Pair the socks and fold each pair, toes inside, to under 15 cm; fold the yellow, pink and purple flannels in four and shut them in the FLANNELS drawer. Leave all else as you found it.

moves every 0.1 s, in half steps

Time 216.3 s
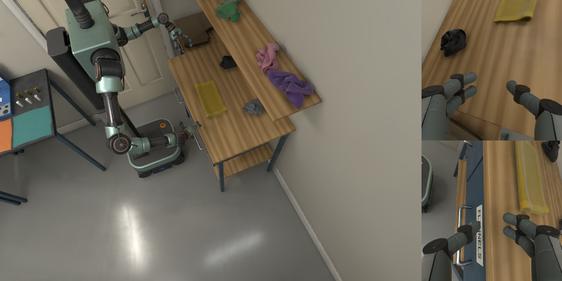C564 R454832434527568568574440530034t500474646i512525646m488525647e375748371 L439807582556574463421533449044t500531645i512470647m488470646e332772577

R462544460507502483500
R464546460507502481500
R478552474505504481500
R490562487503504482500
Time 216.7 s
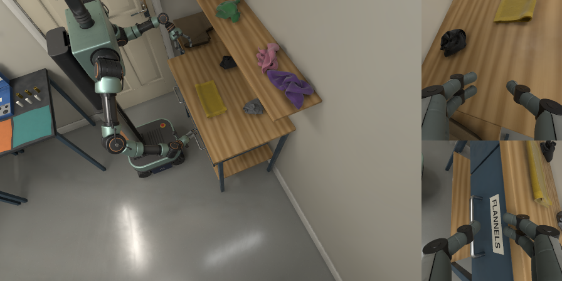C564 R448842426537561570567430525034t500474646i512525646m488525647e369752375 L439807582556574463421533449044t500531645i512470647m488470646e332772577

R498566495500506483500
R498566495500506483500
R496566494500506483500
R495560496499504485500
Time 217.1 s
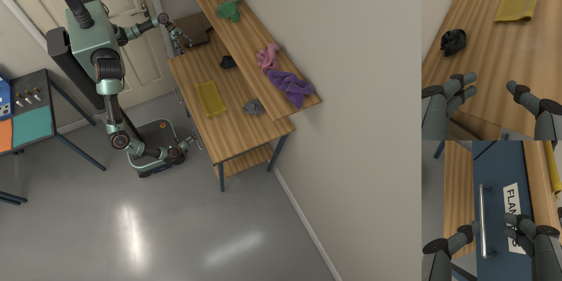C564 R447856424548555569558422522034t500474646i512525646m488525647e369763387 L439807582556574463421533449044t500531645i512470647m488470646e332772577

R496538499499504491500
R498514499
hold
hold
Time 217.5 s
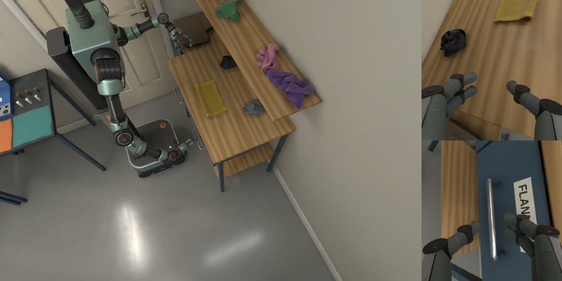C564 R447861424551553568555420521034t500474646i512525646m488525647e371766392 L439807582556574463421533449044t500531645i512470647m488470646e332772577

R502500505t500505500i500496500m500495500
R506504511t500504499i500498500m500497499
R509508514t500511497i500492498m500492498
R508508514t500502500i500499500m500498500
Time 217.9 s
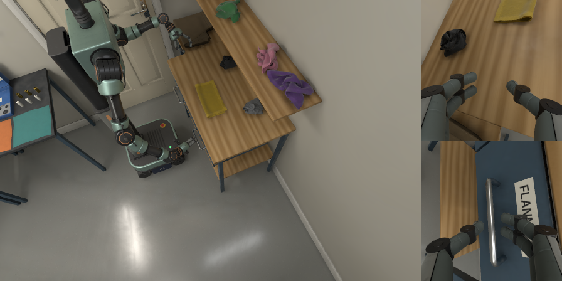C564 R449863426551553568556420521021t500482644i512520646m488519646e372768393 L439807582556574463421533449044t500531645i512470647m488470646e332772577

R508508514t500508498i500494499m500494499
R508508514t500497501i500501501m500501501
R508508514
R508506512i500502501
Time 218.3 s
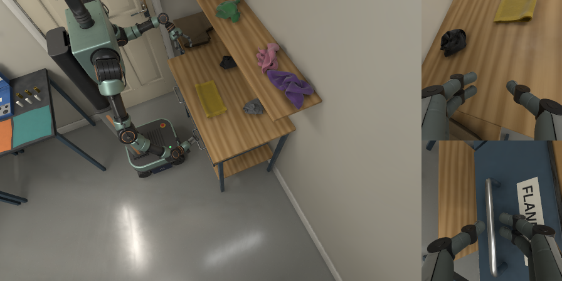C564 R451865429551553568556420521022t500480645i512520646m488519646e374769396 L439807582556574463421533449044t500531645i512470647m488470646e332772577

R505502508
hold
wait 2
R500500500t500503500i500496500m500496500
R501502503t500504500i500495500m500495500
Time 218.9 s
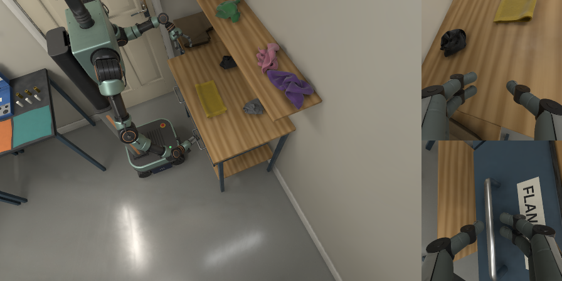C564 R451865430551553568556420521022t500480645i512520647m488519647e375770398 L439807582556574463421533449044t500531645i512470647m488470646e332772577

R502504505i500495500m500495500
R502502505t500504500i500495500m500495500
R503502503t500504501i500495500m500495500
R503502503t500501501i500495500m500495500
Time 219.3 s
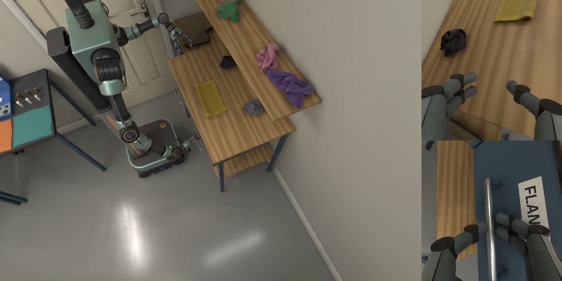C564 R452866431551553568556420521012t500484645i512513647m488513647e376771399 L439807582556574463421533449044t500531645i512470647m488470646e332772577

R505502504t500498500i500495500m500495500
R505502504i500495500m500495500
Ri500499500m500495500
Rt500505499i500497499m500498499
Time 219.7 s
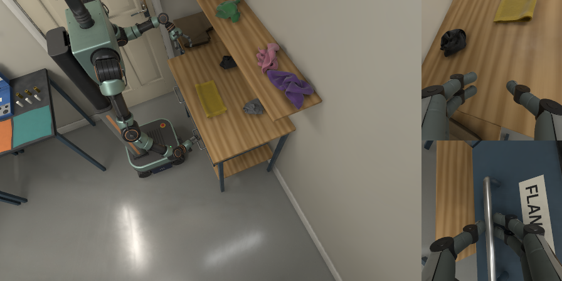C564 R453867432551553568556420521009t500483646i512510647m488507647e378771400 L439807582556574463421533449044t500531645i512470647m488470646e332772577

Rt500514495i500491496m500493496
Rt500521491i500484493m500487493
Rt500521489i500482491m500486492
Ri500481491m500485493
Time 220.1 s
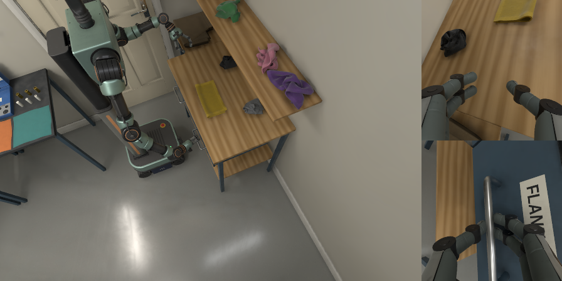C564 R453867432551553568556420521003t500487645i512509647m488505645e378771400 L439807582556574463421533449044t500531645i512470647m488470646e332772577

R496496499t500520490m500486493
R491496496m500487494
R485496494
R481496493
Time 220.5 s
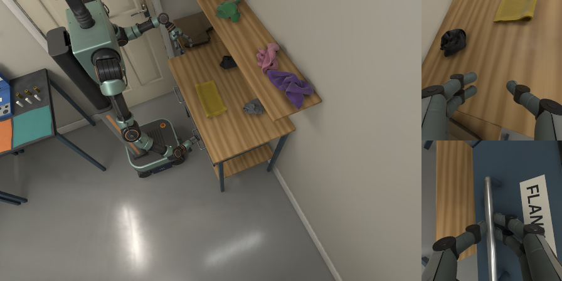C564 R453867432551553568556419521003t500487645i512509647m488505646e378771400 L440807582556574463421533449044t500531645i512470647m488470646e332772577

R474496490
R461496485
R446496479
R435496475
